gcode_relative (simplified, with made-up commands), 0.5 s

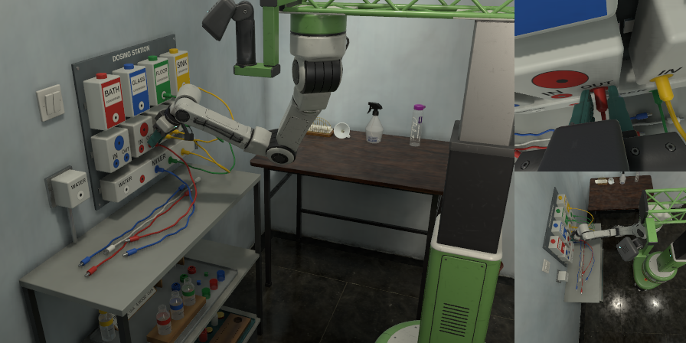R 940 -114 221, 67 -1 -74, -2 -100 0, 23. Base. Camera -59 1290 842, 37 -84 -40, -92 -39 -2

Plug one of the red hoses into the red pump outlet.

G91 G1 X-22.9 Y4.3 Z18.3 A0.1 B0.6 C0.3 S22.9
